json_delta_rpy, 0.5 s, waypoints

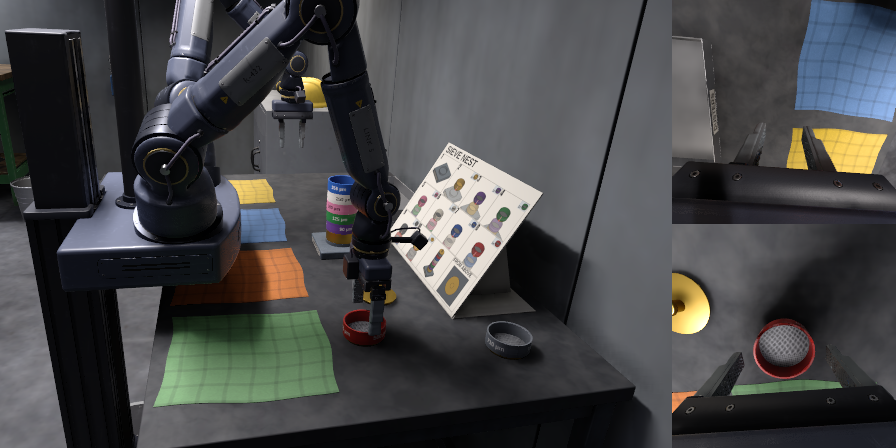R 392 -289 53, 0 0 -100, 1 -100 0, 101. L 346 381 212, 0 -1 -100, -100 -1 0, 44. Base. Camera 133 -1077 552, 22 90 -37, 97 -22 5

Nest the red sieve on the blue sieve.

{"right": {"position": {"x": -0.3, "y": -0.3, "z": -29.4}, "rotation": {"roll": -0.1, "pitch": 0.0, "yaw": 0.0}}, "left": {"position": {"x": 0.2, "y": -0.3, "z": 0.1}}, "base": {"forward": -0.2, "left": 0.0, "turn_left": 0.0}}
